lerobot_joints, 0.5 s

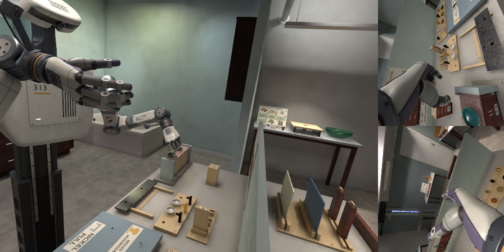R joints 53 18 -27 137 27 -89 146, 499 -18 566, 44 89 12, 83 -35 -43, 96, tips 15 -12 123, 21 106 124, 4 106 125, -13 107 122, -28 104 102. L joints -43 25 60 131 76 -75 -70, 271 485 184, 29 32 -90, -74 67 0, 34, tips 15 -12 124, 15 -79 125, 6 -44 74, -10 -40 66, -21 -39 59. Torso joints 803. Base. Camera 878 -285 579, -55 80 -24, 80 59 11
{"right_j1.pos": 53.4, "right_j2.pos": 17.5, "right_j3.pos": -27.4, "right_j4.pos": 137.4, "right_j5.pos": 27.4, "right_j6.pos": -89.2, "right_j7.pos": 145.6, "right_grip.pos": 100, "right_thumb_x.pos": 14.9, "right_thumb_y.pos": -12.0, "right_thumb_z.pos": 123.1, "right_index_x.pos": 21.1, "right_index_y.pos": 105.7, "right_index_z.pos": 124.2, "right_middle_x.pos": 3.9, "right_middle_y.pos": 106.3, "right_middle_z.pos": 125.3, "right_ring_x.pos": -12.6, "right_ring_y.pos": 106.7, "right_ring_z.pos": 121.6, "right_little_x.pos": -28.1, "right_little_y.pos": 104.4, "right_little_z.pos": 102.2, "left_j1.pos": -43.0, "left_j2.pos": 24.8, "left_j3.pos": 60.5, "left_j4.pos": 130.9, "left_j5.pos": 76.5, "left_j6.pos": -74.9, "left_j7.pos": -69.7, "left_grip.pos": 36, "left_thumb_x.pos": 15.2, "left_thumb_y.pos": -12.4, "left_thumb_z.pos": 124.5, "left_index_x.pos": 15.5, "left_index_y.pos": -79.4, "left_index_z.pos": 125.3, "left_middle_x.pos": 6.3, "left_middle_y.pos": -43.8, "left_middle_z.pos": 74.2, "left_ring_x.pos": -9.6, "left_ring_y.pos": -40.3, "left_ring_z.pos": 66.2, "left_little_x.pos": -21.4, "left_little_y.pos": -39.4, "left_little_z.pos": 59.3, "t1.pos": 802.7, "forward.pos": 0.0, "left.pos": 0.0, "turn_left.pos": 0.0}

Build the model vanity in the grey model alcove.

{"right_j1.pos": 53.5, "right_j2.pos": 17.5, "right_j3.pos": -27.3, "right_j4.pos": 137.3, "right_j5.pos": 27.5, "right_j6.pos": -89.3, "right_j7.pos": 145.6, "right_grip.pos": 100, "right_thumb_x.pos": 14.9, "right_thumb_y.pos": -12.0, "right_thumb_z.pos": 123.1, "right_index_x.pos": 21.1, "right_index_y.pos": 105.6, "right_index_z.pos": 124.3, "right_middle_x.pos": 3.9, "right_middle_y.pos": 106.3, "right_middle_z.pos": 125.3, "right_ring_x.pos": -12.6, "right_ring_y.pos": 106.7, "right_ring_z.pos": 121.6, "right_little_x.pos": -28.1, "right_little_y.pos": 104.3, "right_little_z.pos": 102.2, "left_j1.pos": -33.8, "left_j2.pos": 25.1, "left_j3.pos": 39.7, "left_j4.pos": 127.3, "left_j5.pos": 67.6, "left_j6.pos": -62.5, "left_j7.pos": -86.3, "left_grip.pos": 14, "left_thumb_x.pos": 15.1, "left_thumb_y.pos": -27.6, "left_thumb_z.pos": 122.6, "left_index_x.pos": 15.6, "left_index_y.pos": -60.6, "left_index_z.pos": 123.4, "left_middle_x.pos": 6.3, "left_middle_y.pos": -43.7, "left_middle_z.pos": 73.1, "left_ring_x.pos": -9.6, "left_ring_y.pos": -40.4, "left_ring_z.pos": 65.2, "left_little_x.pos": -21.3, "left_little_y.pos": -39.5, "left_little_z.pos": 59.2, "t1.pos": 801.8, "forward.pos": 0.0, "left.pos": 0.0, "turn_left.pos": 0.0}
